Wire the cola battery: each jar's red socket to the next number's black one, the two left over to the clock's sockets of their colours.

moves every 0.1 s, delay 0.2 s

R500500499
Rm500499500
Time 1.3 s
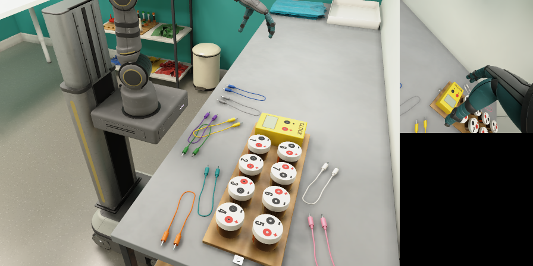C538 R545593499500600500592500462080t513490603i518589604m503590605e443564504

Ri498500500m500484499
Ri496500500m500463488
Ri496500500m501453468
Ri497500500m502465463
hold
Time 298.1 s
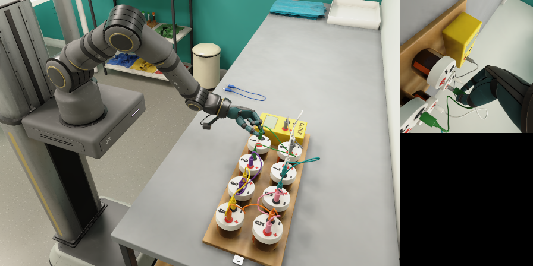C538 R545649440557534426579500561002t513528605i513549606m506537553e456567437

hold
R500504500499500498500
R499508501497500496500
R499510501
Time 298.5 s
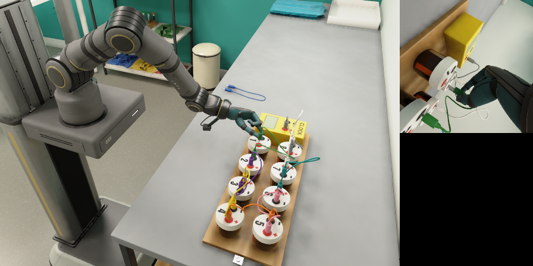C538 R545650440557534426579500561002t513528605i513549606m506537554e457568437

R499510501
R500507500
hold
hold
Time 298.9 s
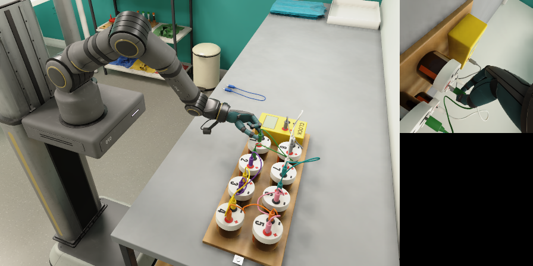C538 R545653440558530425579499561002t513528605i513549606m506537554e459571437

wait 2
Rt501513496i502488496
R499501499t501514495i502486495
R499504499t502514495m500500499
R499507499
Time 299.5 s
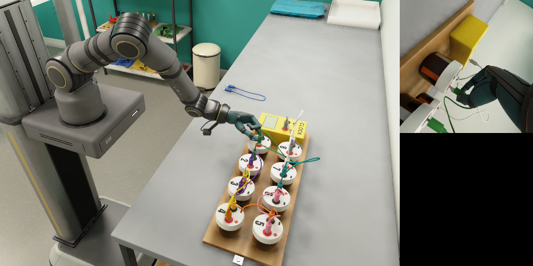C538 R545653440558530425579499561002t513529605i513549606m506537554e459572437

R499508499e503508496
R499507499t503516495i503483494
R499506499t504518493i504481492
Rt503521492i504478491
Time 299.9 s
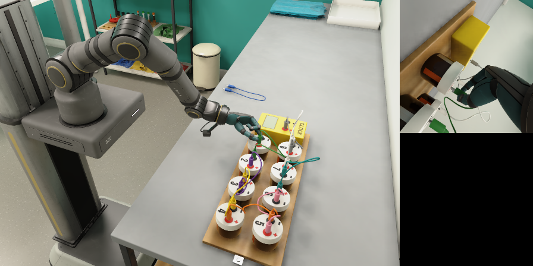C538 R545655440559530425579499561001t512529604i513549606m506537553e460572437

Rt504523491i505476489
Rt504525489i505474487
Rt505525488i506472486
hold
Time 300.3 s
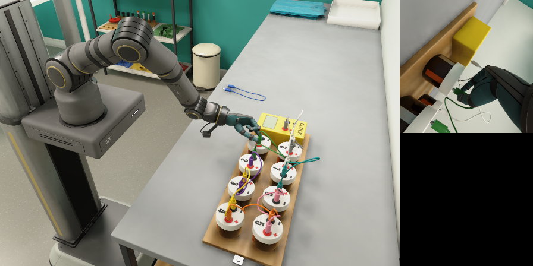C538 R545655440559530425579499561000t512530604i513549606m506537553e460574436

Rt504520492i504479491
Rt501507498i501492498
Rt500499500i500501500
Rt500499500i500501500
Rt501498500i500501499
Rt501498500i500501499
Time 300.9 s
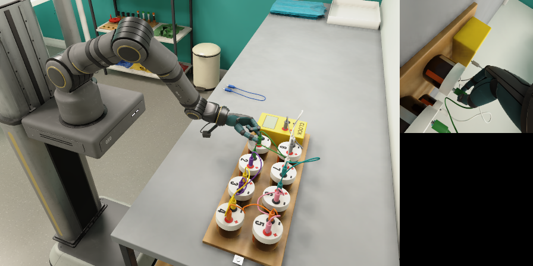C538 R545656440559530425579499561002t511529604i513551607m506537553e460574436

Rt501494500i500506499m500500501
Rt501492500i500508499m500498503
Rt501495500i500505500m500499506
hold
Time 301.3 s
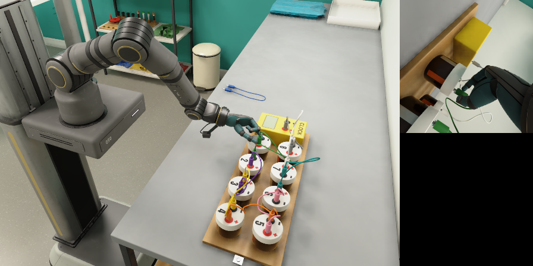C538 R545656440558530425579499561008t512525604i513554606m506537553e460574436

Ri500499500m500500505
R498499502m500501504
R495497505m500500502
R489494512m500500502
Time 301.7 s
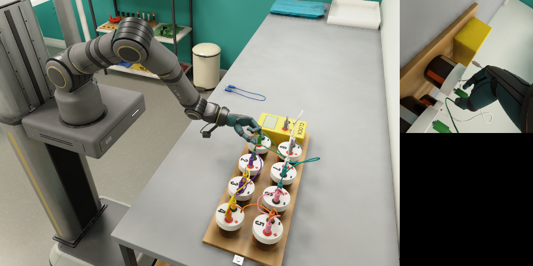C538 R545656440558530425579499561013t513521604i513558606m506536560e460574436

R483490520
R476483529
R471476536
R467468540
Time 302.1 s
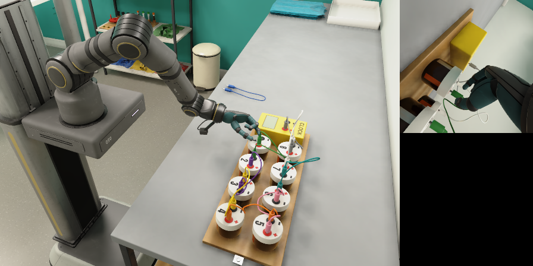C538 R542654444558530425579499561013t513521604i513557605m506536562e460572437

R465461541e479467517
R467454538
R471450533
R479451524
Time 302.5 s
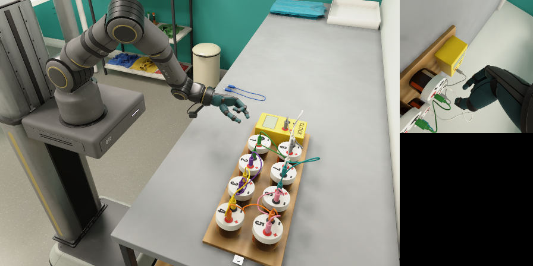C538 R533645457559531425579499561013t513521604i513557605m506536562e456564442

R486457515
R493469507
hold
hold
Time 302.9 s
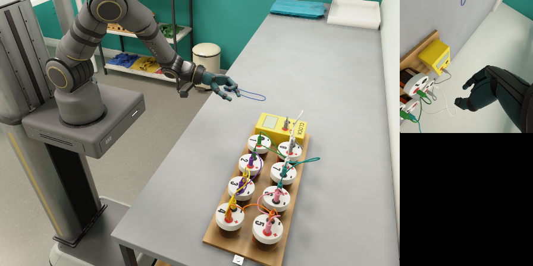C538 R526630464559530425579499561013t513521604i513557605m506536562e446553448

hold
hold
hold
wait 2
R501499499
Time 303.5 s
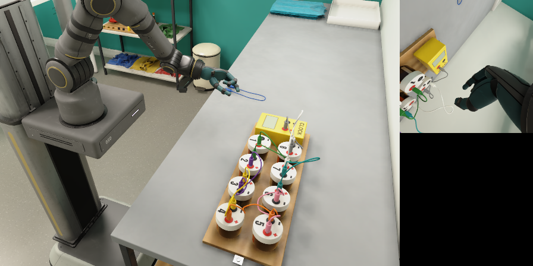C538 R526627465558530425579499561013t513521604i513557605m506536562e442550449

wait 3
B500501500
R500500499 B501507500
R500500499 B502518500
B504533500
R501501501500500500500 B506546500
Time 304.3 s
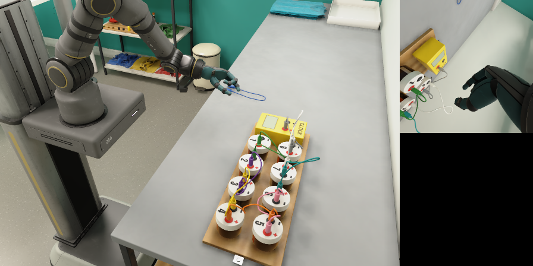C538 R526627466558530425579499561013t513521604i513557605m506536562e442550450

B507556500
B508563500
B509567500
B509568500
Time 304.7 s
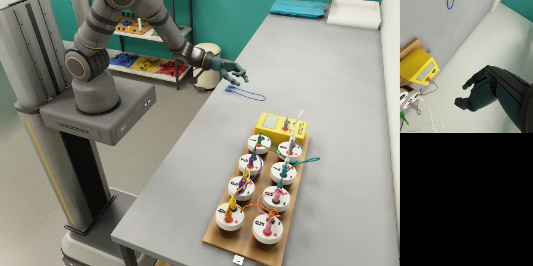C538 R536627482559530425579499561013t513521604i513557605m506536562e451550464

R501500500 B508566500
B507560500
B507551500
B505539500
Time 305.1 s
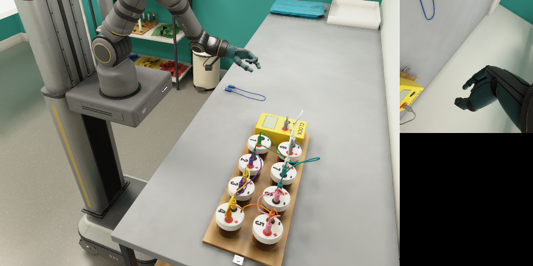C538 R549628506558530425579499561013t513521604i513557605m506536562e464550487

B504527500
hold
hold
hold
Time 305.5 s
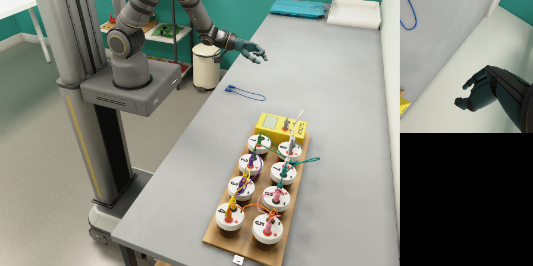C538 R557628519558530425579499561013t513521604i513557605m506536562e472550502

hold
hold
hold
hold
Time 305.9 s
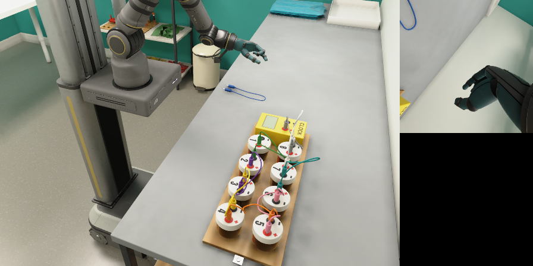C538 R556628518559530425579499561013t513521604i513557605m506536562e473550503

R499501500502499502500
R498503501505499504500
R497506503511498509500
R496509505516496514500
R495512507521495519500
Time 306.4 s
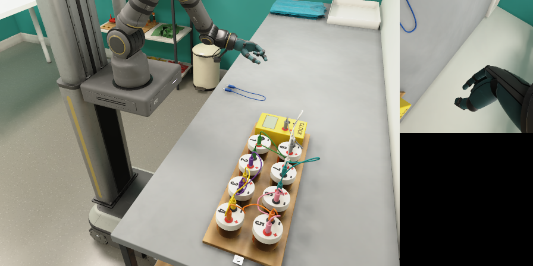C538 R556628519558533426579499562013t513521604i513557605m506536562e472550503

R493515509525494522500
R493517510527493525500
R492518510528493526500
R492519510528493528500
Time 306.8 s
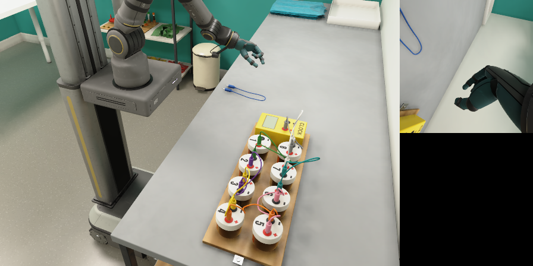C538 R555633522553558439576499565013t513521604i513557605m506536562e467547502

R493519511528493528500
R494519511527493529500
R495518512527492528500
R496516512526492528500
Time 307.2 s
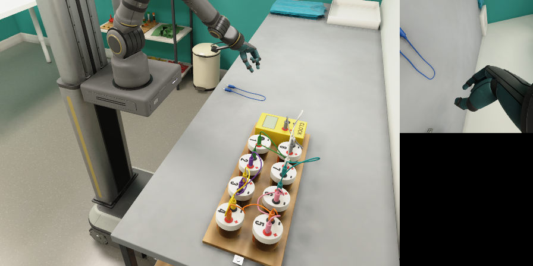C538 R552640526536586463571500570013t513521604i513557605m506536562e464546500

R496516510526493529500
R495517508525493530500
R495518507524493531500
R495518508523493532500
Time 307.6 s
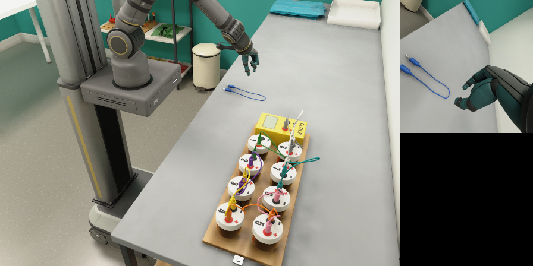C538 R550646531511599492565499576013t513521604i513557605m506536562e470548505

R495518508522492532500
R495518509522492532500
R495519509522492532500
R495520510521493532500
